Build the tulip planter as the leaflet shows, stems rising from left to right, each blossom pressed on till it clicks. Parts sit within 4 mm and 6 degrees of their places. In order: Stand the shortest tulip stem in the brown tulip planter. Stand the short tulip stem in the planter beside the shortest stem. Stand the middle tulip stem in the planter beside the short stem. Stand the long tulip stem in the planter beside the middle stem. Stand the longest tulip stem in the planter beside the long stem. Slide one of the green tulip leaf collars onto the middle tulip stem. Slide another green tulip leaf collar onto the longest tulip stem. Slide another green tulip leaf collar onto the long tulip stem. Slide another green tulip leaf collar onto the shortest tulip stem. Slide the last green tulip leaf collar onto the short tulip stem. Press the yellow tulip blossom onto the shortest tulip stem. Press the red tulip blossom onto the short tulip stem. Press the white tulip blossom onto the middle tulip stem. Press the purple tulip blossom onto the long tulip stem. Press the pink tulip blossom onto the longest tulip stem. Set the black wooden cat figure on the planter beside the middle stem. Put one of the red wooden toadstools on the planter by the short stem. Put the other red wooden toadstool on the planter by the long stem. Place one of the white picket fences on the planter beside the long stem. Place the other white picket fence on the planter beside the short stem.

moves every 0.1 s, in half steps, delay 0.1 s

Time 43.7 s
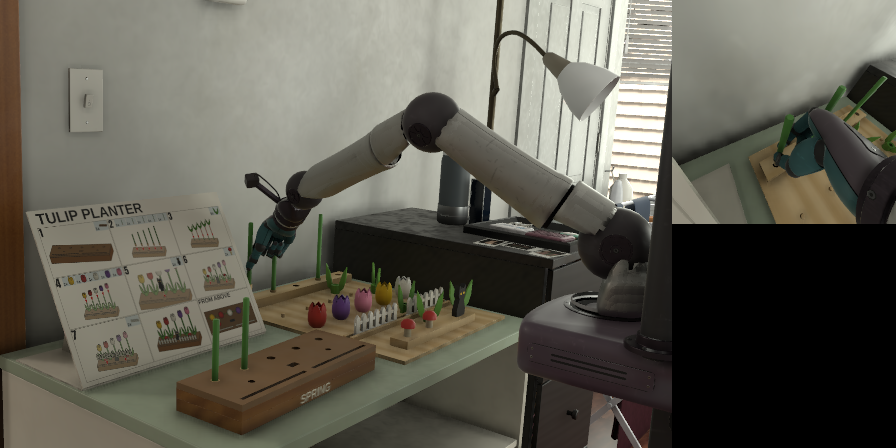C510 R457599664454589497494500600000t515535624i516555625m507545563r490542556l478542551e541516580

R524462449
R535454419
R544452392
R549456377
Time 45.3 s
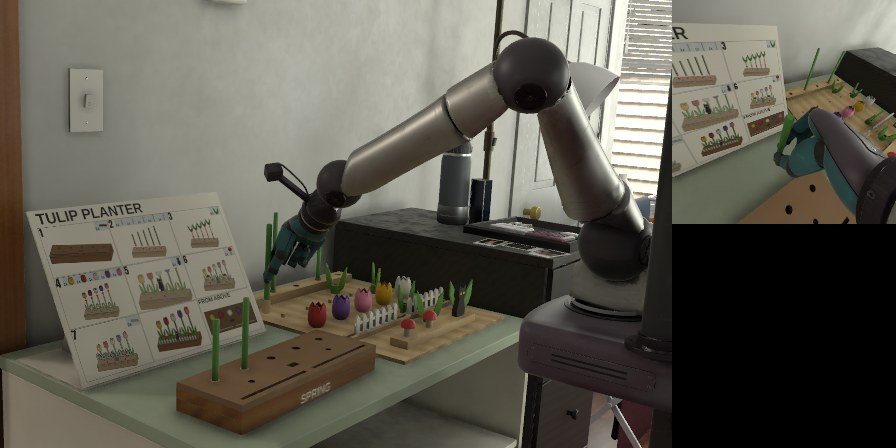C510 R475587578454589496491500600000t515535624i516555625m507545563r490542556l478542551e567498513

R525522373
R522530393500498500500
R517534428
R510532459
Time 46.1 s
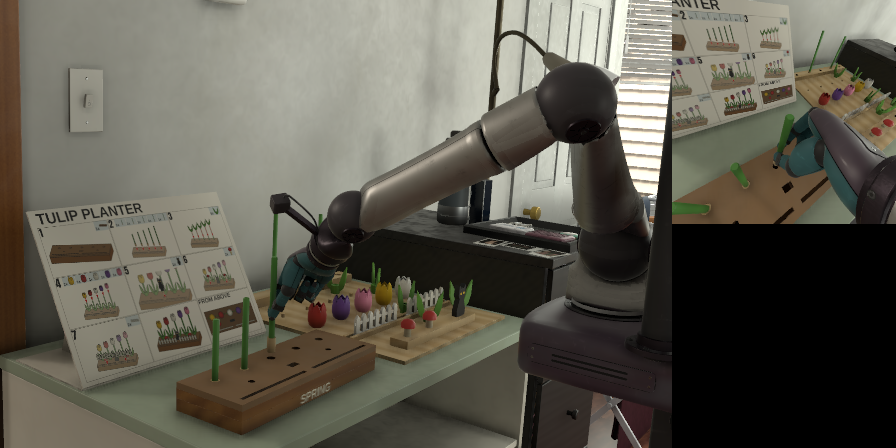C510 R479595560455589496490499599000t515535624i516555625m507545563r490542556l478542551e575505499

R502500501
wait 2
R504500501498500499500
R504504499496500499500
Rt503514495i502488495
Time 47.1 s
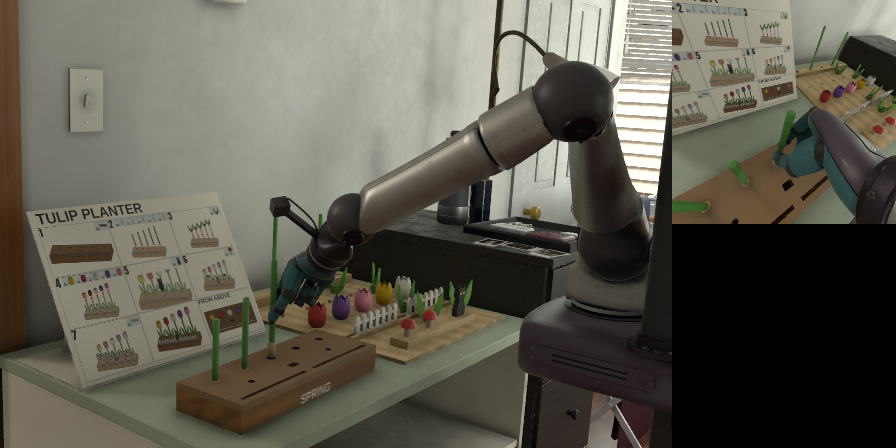C510 R479597560455589494490501599000t516536624i516555625m507545563r490542556l478542551e574505499

R502514501t501512496
R504514501
R502498501
hold
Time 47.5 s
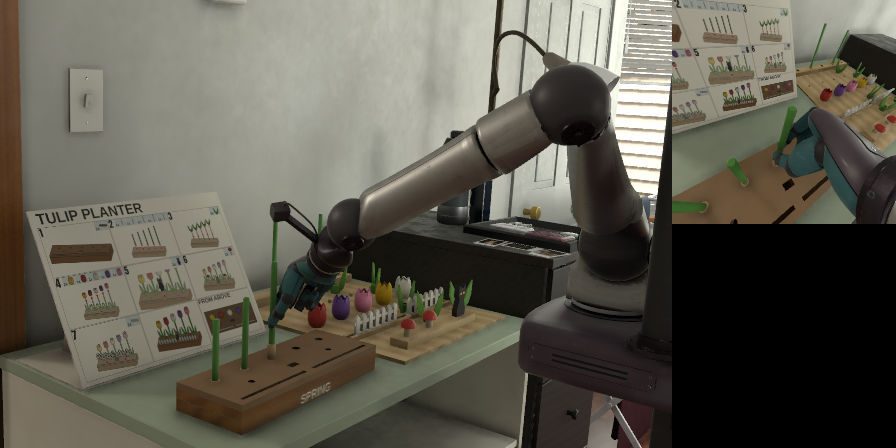C510 R479598560455589494490501599000t517536623i516555625m507545563r490542556l478542551e573506499

hold
hold
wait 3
R503496499
R503492499
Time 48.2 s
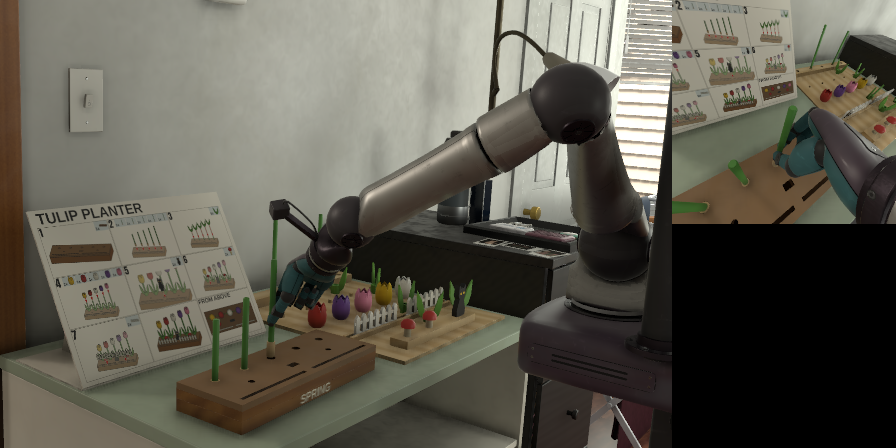C510 R479597560455589494490501599000t517536624i516555625m507545563r490542556l478542551e574505499

R503492499504500501500
R504492499508500501500
R504496499513500500500t499512496
R503496497513500500500
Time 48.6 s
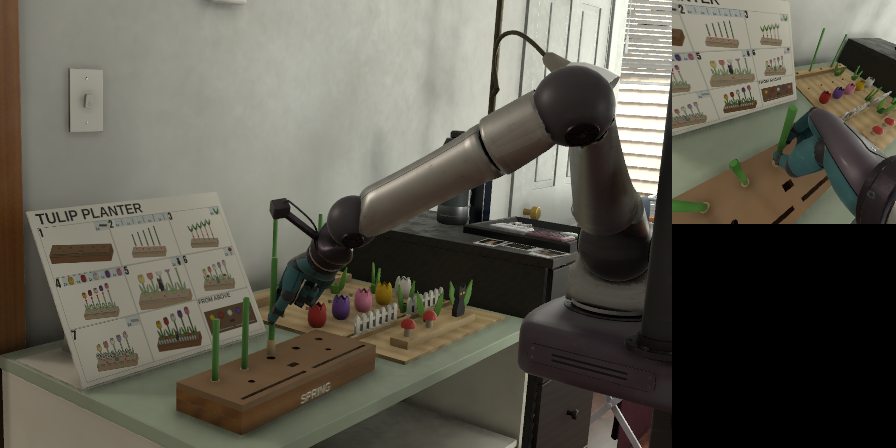C510 R479596559455589498490498599000t516536624i516555625m507545563r490542556l478542551e575507497

hold
R503500499
R502502501502500501500
hold
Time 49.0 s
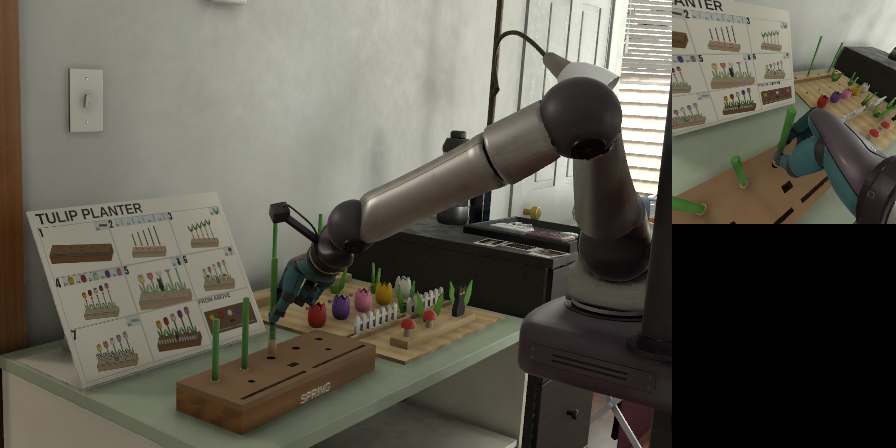C510 R479596559455589501490494599000t515536624i516555625m507545563r490542556l478542551e575510494

R502502501
R502502501
R504504501
R501504503
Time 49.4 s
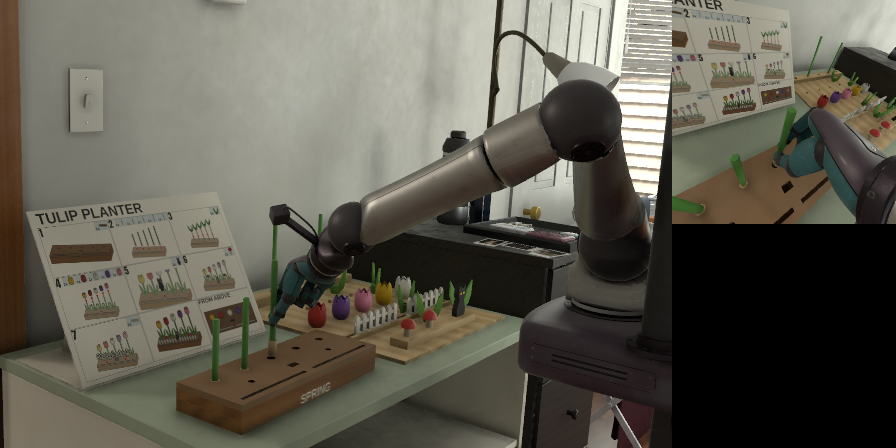C510 R479597559455589501490493599000t515536624i516555625m507545563r490542556l478542551e575510494

R501504503
R502504501
R502506501
R502510501
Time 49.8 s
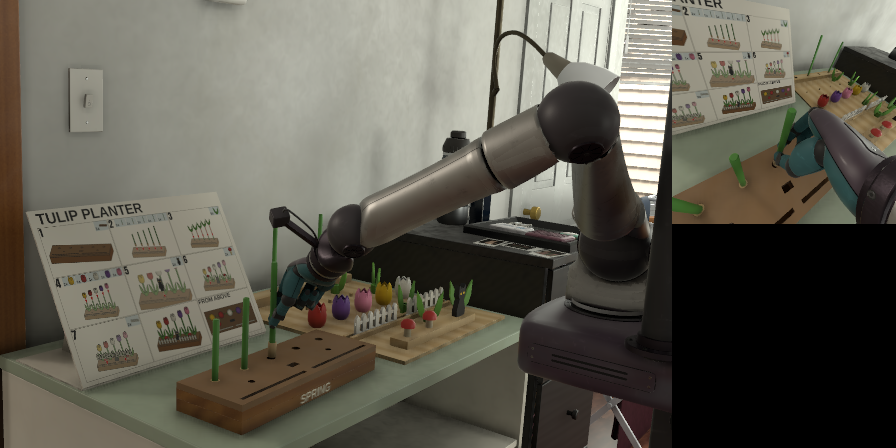C510 R479598559455589501490493599000t515536624i516555625m507545563r490542556l478542551e575511494

R502512501
R504514501
R502498501
hold
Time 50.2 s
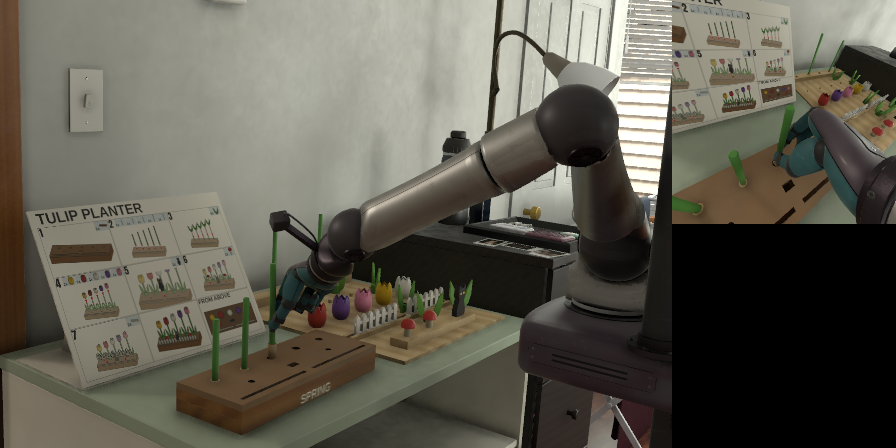C510 R479599559455589501490493599000t515536624i516555625m507545563r490542556l478542551e574512493

R502490501
Rt502513496
hold
hold
R502488501
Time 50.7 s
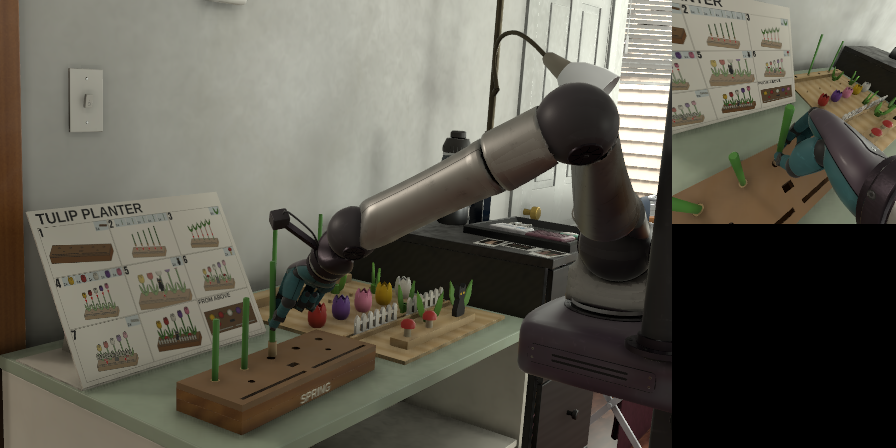C510 R479598559455589501490493599000t515536624i516555625m507545563r490542556l478542551e575511494

R502480501
R502480501
hold
hold
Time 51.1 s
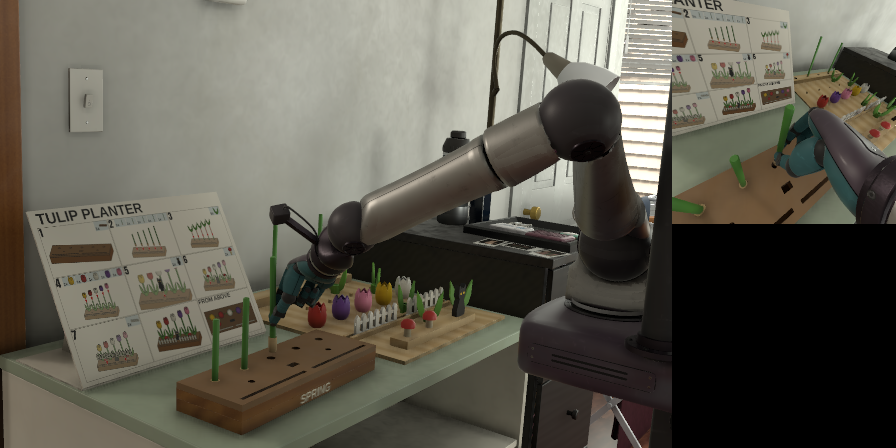C510 R479596559455589501490493599000t515536624i516555625m507545563r490542556l478542551e576510494

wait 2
R504500501497500501500
R504500501495500502500
R503502503492500504500
R501502503494500504500
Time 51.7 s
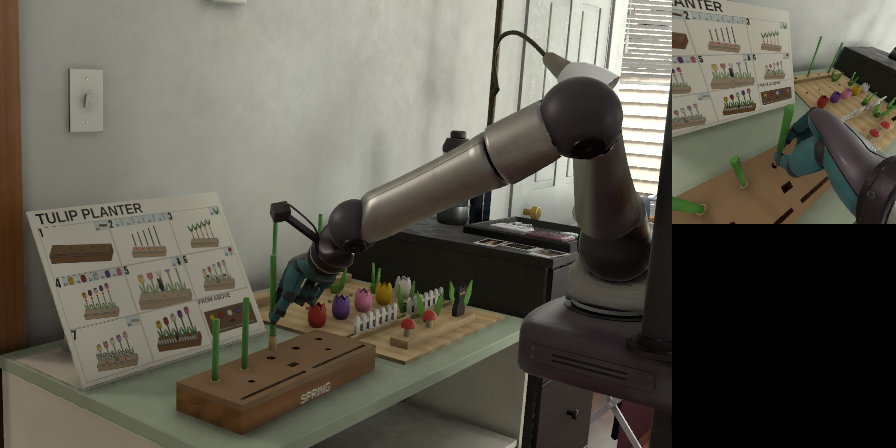C510 R479596559454589499490496599000t515536624i516555625m507545563r490542556l478542551e576508495

R501502503495500502500
Rt503513495i502488496
R502502501
hold
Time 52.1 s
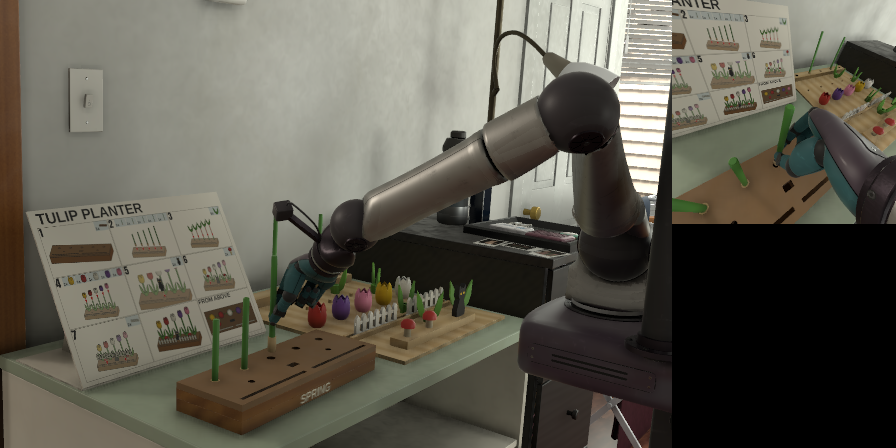C510 R479596559453588497490498599000t515536623i516556625m507545563r490542556l478542551e575508496

R502504501
hold
R502504501
hold
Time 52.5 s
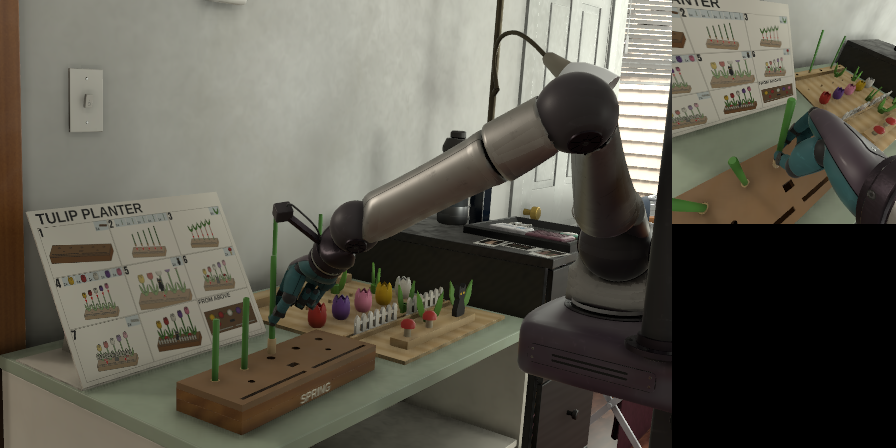C510 R479597559453588497490498599000t516536623i516556626m507545563r490542556l478542551e575508496

R502504501
R502504501
R502506501
R502510501
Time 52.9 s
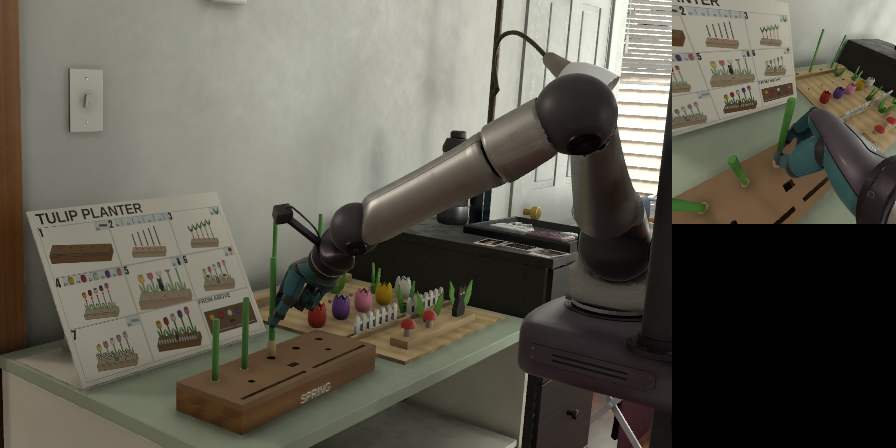C510 R479598559453588497490498599000t516536623i516556626m507545563r490542556l478542551e574509496

R504512501
R504514501t502511497i503486495
R503514503
R502516501
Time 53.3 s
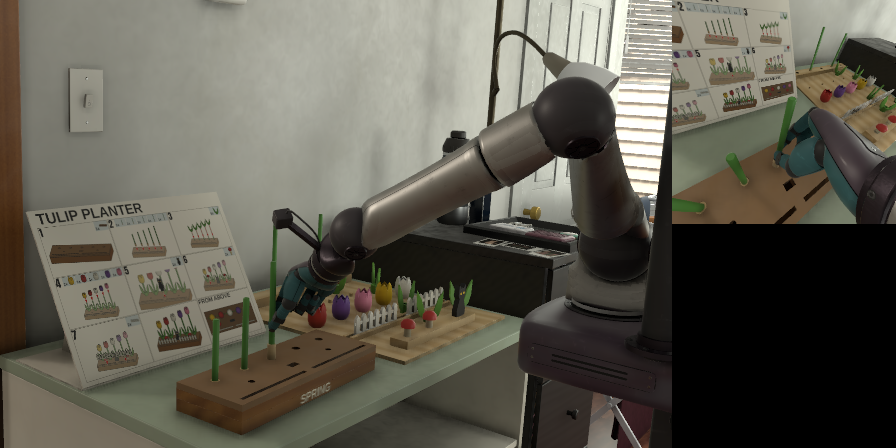C510 R479599559453588497490498599000t517536623i517556626m507545563r490542556l478542551e574510495

R500496500
hold
Rt500513496
hold
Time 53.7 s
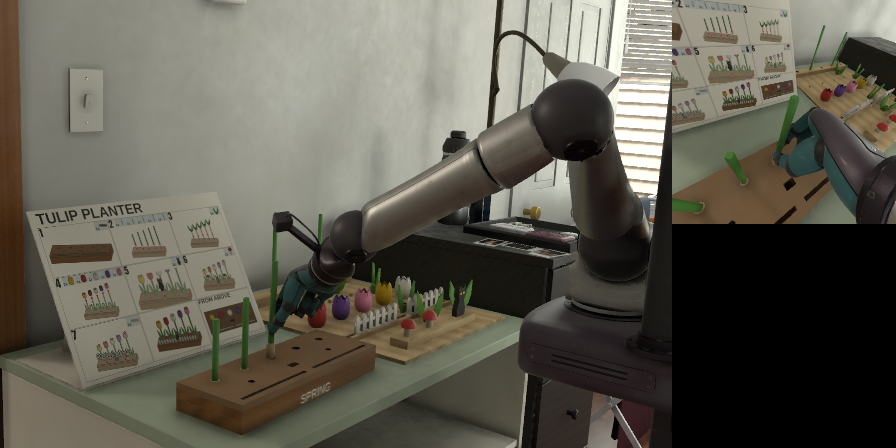C510 R479600559453588497490498599000t516535624i518555626m507545563r490542556l478542551e574510495

hold
hold
R502498501502500501500t503513496
R504498501504500499500
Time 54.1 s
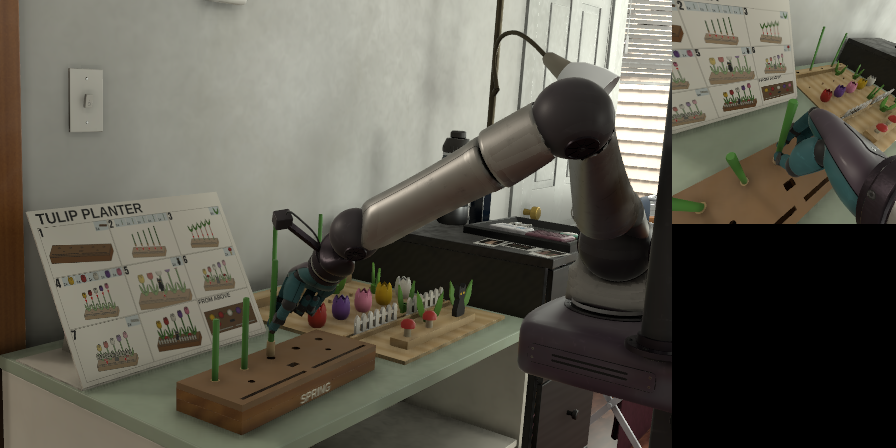C510 R479599559453588497490497599000t515536624i518555626m507545563r490542556l478542551e574510495

R504498501507500498500
R503500499508500496500
R503500499
hold
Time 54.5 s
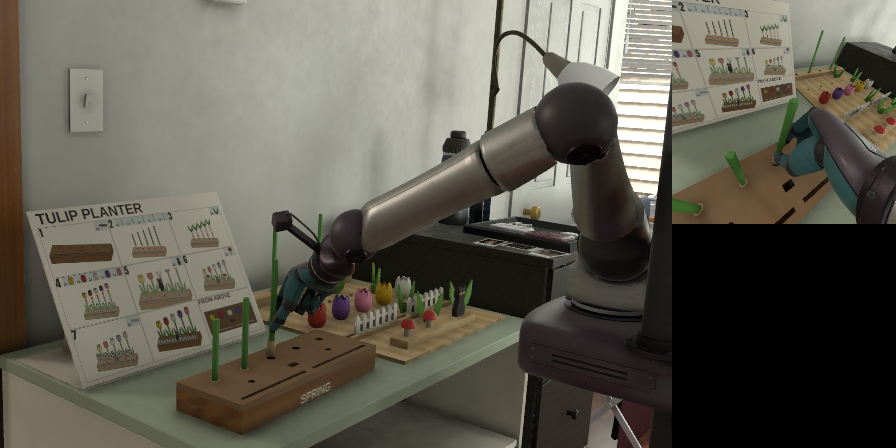C510 R479600559455589501490494599000t516536624i518555626m507545563r490542556l478542551e574512493

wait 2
R502500501
R502502501
R502504501
R502506501t504513495
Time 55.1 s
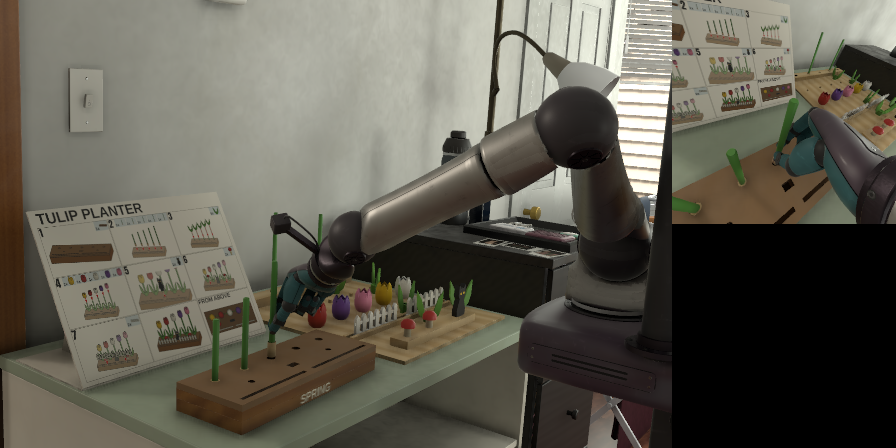C510 R479600559455589501490493599000t516536624i518555626m507545563r490542556l478542551e574512493

R502506501
R502506501
R502508501
R502512501
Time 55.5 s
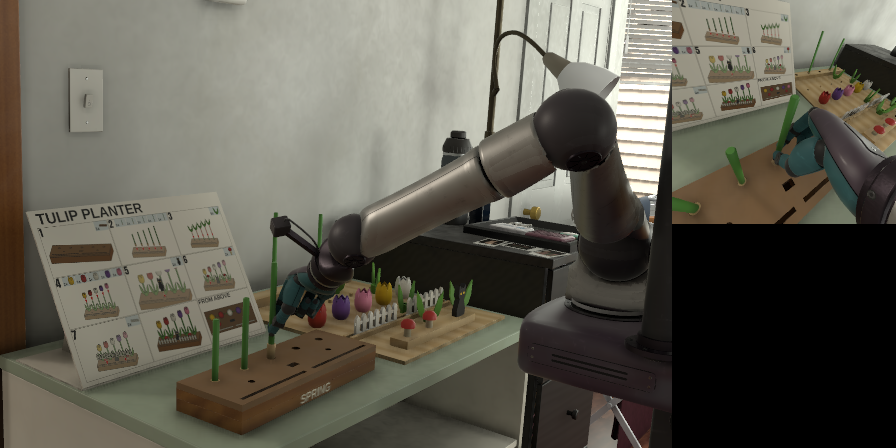C510 R479601559454589501490493599000t518536623i518555626m507545563r490542556l478542551e574513493

R502498501
hold
Rt500511496
hold
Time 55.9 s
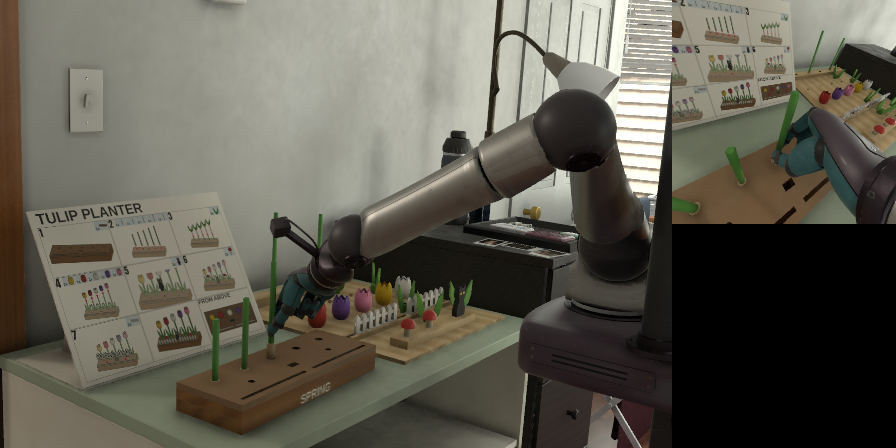C510 R479601559455589501490493599000t519536623i518556626m507545563r490542556l478542551e574513493

hold
hold
hold
R502498501504500501500
R503498499506500500500
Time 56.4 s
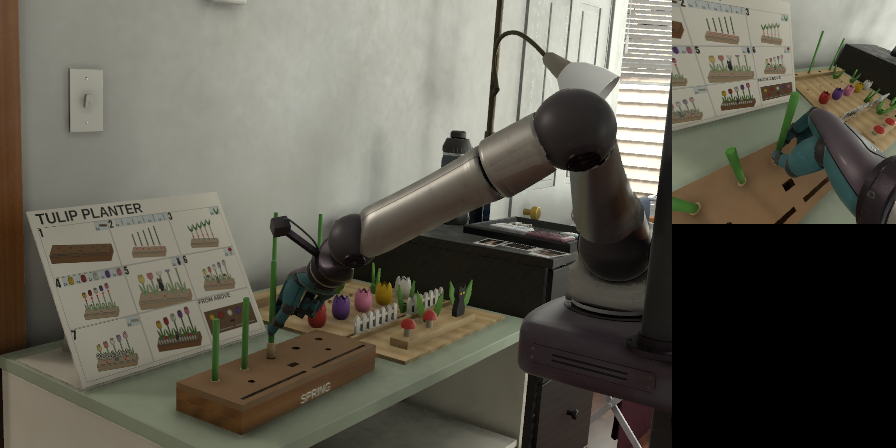C510 R479601559455589502490493599000t518536623i518556626m507545563r490542556l478542551e574513493

R503500499508500501500
R503500499508500501500
hold
Rt499512496
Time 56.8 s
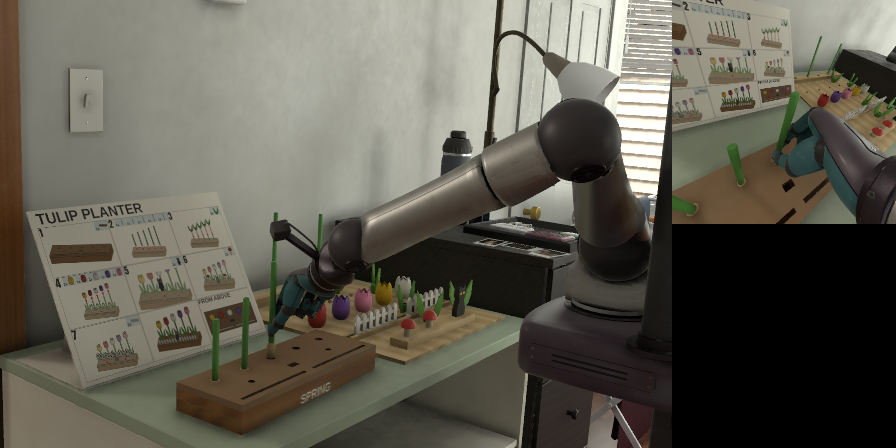C510 R479601559454589506490488599000t518536623i518556626m507545563r490542556l478542551e575517490

hold
R502498501
hold
hold
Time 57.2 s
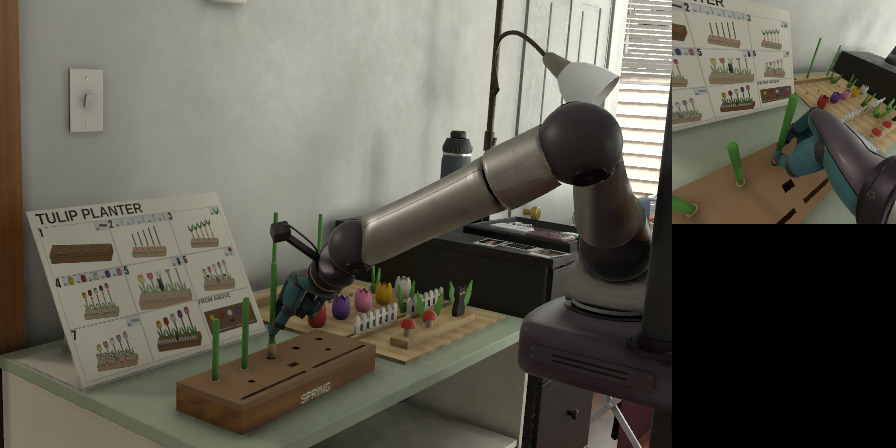C510 R479601559454589506490488599000t517536623i518556626m507545563r490542556l478542551e575517489

hold
R501498498
hold
R503500499
R502502501
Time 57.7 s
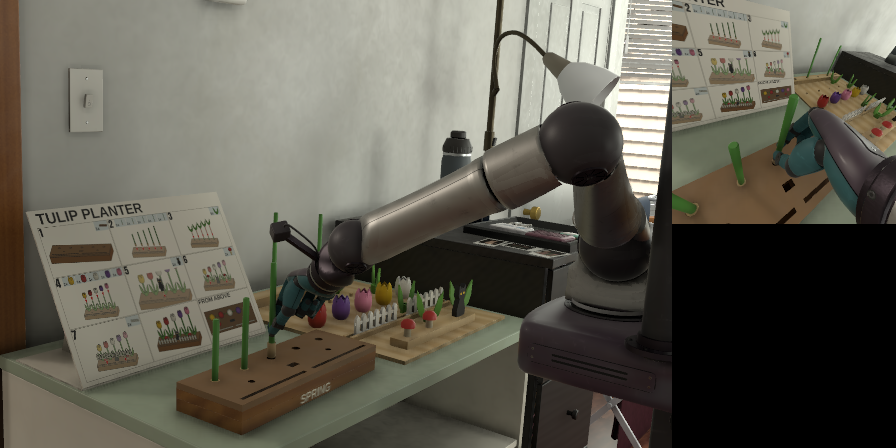C510 R479601559454589506490488599000t517536623i518556626m507545563r490542556l478542551e575517489

hold
R502502501
R502502501
hold
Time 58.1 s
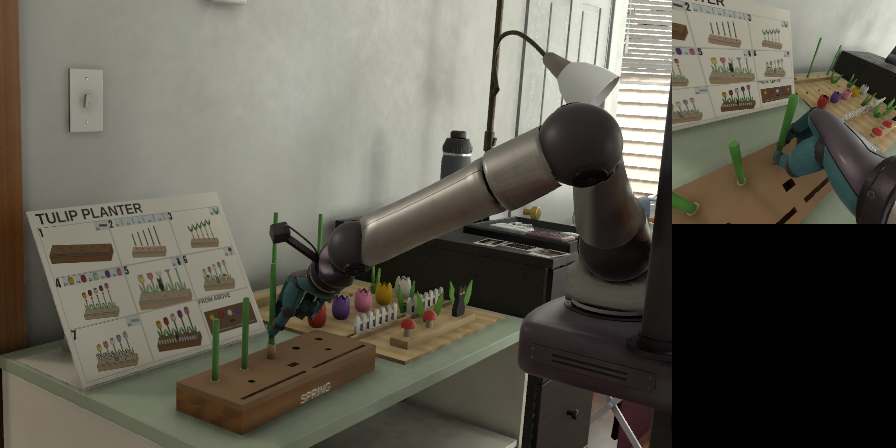C510 R479601559454589506490488599000t517536623i518556626m507545563r490542556l478542551e575517489

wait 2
R502500501
hold
R501502503
R501504503
R503504503
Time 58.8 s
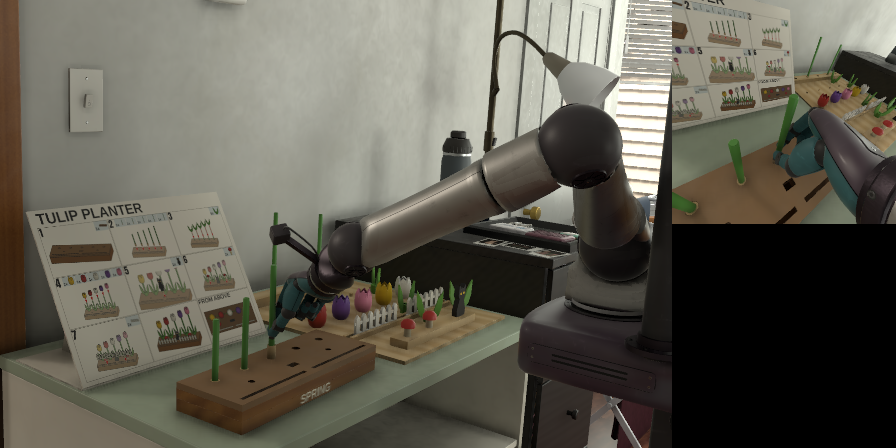C510 R479602559454589506490488599000t517536623i518556626m507545563r490542556l478542551e574518489

R503506503
R503506503
R501510503
R502512501
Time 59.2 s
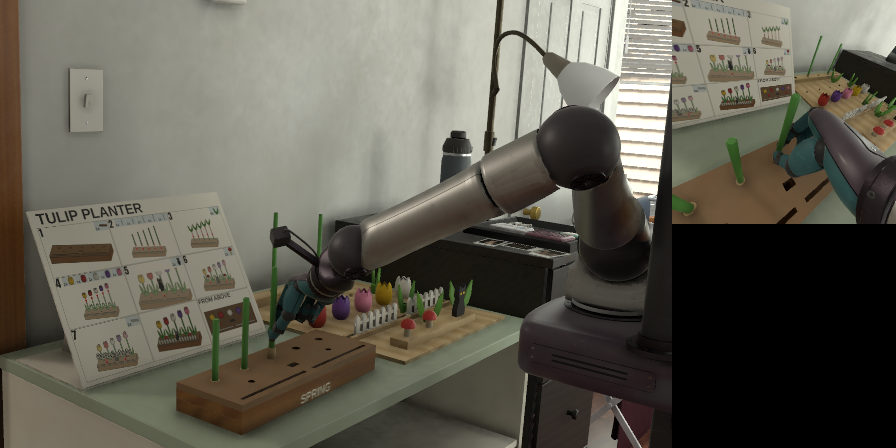C510 R479603559454589506490488599000t517536623i518556626m507545563r490542556l478542551e574518489

R502512501
R502512501
R502512501
R502514501
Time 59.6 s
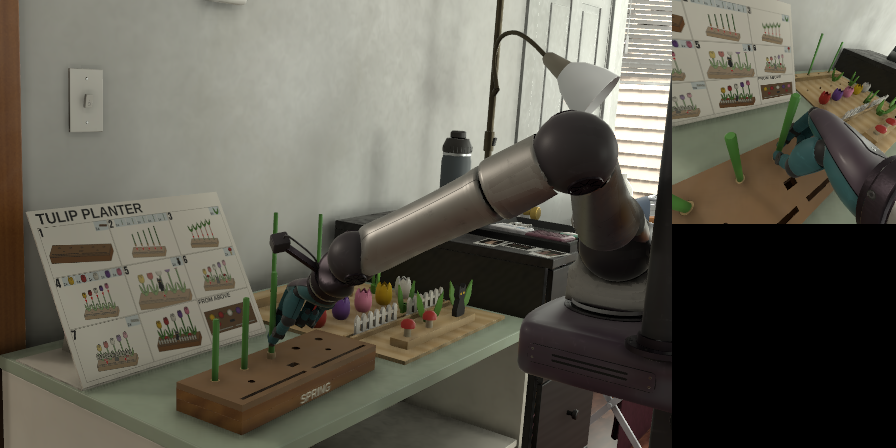C510 R479605559454589506490488599000t517536623i518556626m507545563r490542556l478542551e573520489

R502512501
R501508503
hold
Rt502511496i501485494
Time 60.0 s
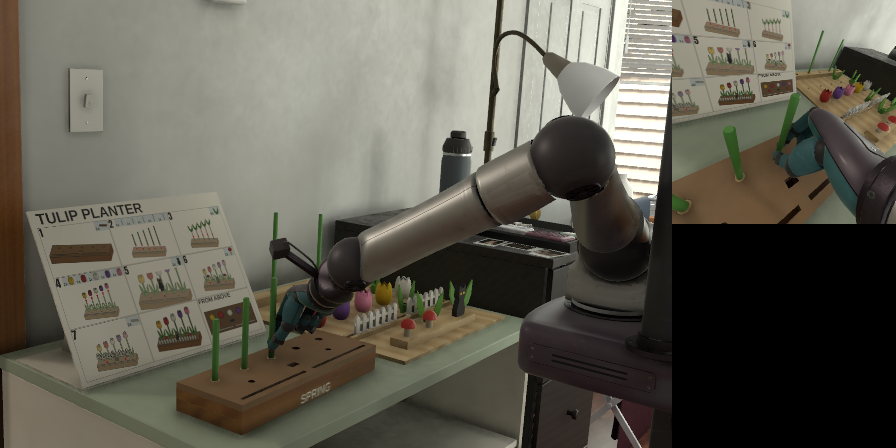C510 R479607559454589506490488599000t517536623i518556626m507545563r490542556l478542551e572521488

R502500501
hold
hold
hold
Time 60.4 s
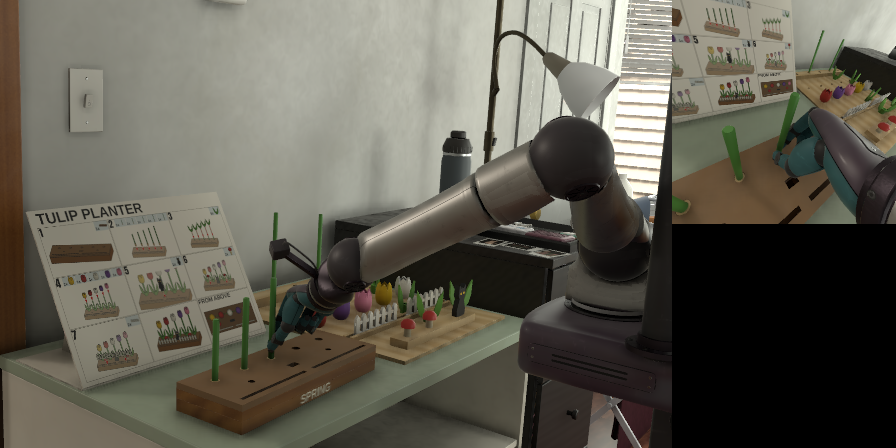C510 R479608559454589506490488599000t518536623i517555626m507545563r490542556l478542551e572521488

Rt500508498i501491497
Rt500502499i500498499
Rt500498500i500501500
Rt500496500i500503500
Rt500494500i500508500m500500501r500500501l500500501
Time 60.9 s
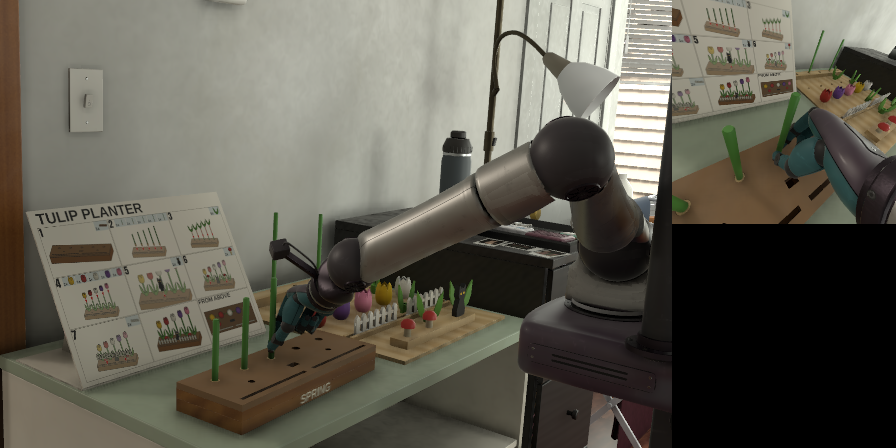C510 R479608559454589506490488599002t518534623i516557626m507545563r490542556l478542551e572521488

Rt499494500i499509499m500499505r500500503l501498504
Rt498498501i499505500m500499504r500499504l500499503
Rm499499507r500498507l500499504
R507496505m499500504l500500503
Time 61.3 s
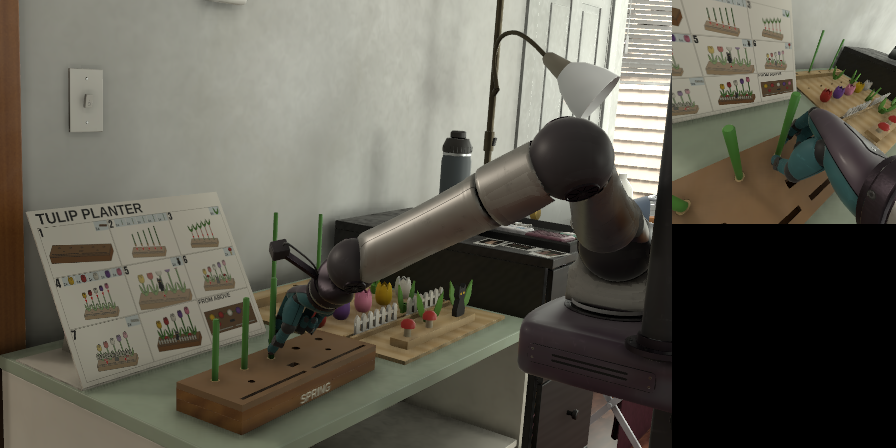C510 R479608559454589506490488599010t516529624i516565626m507544568r490541561l478541554e572521488

R517488517500502500500m500501504r500500503l500500503
R527480539499506497500t499500500m500500502r500500502
R532476573497512497500m500500503r500500502l500500502
R531478604495516496500l501499502
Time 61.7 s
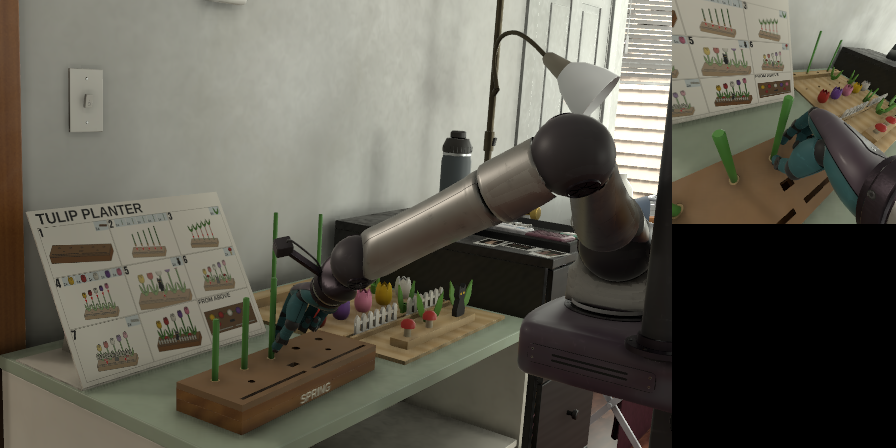C510 R482606563455589506491489599010t515529624i516565626m506544572r490541565l478541557e572518490

R526482626495520496500m500500502
R523488635493522495500l501499501
R518490638493522495500
R518492638493520495500
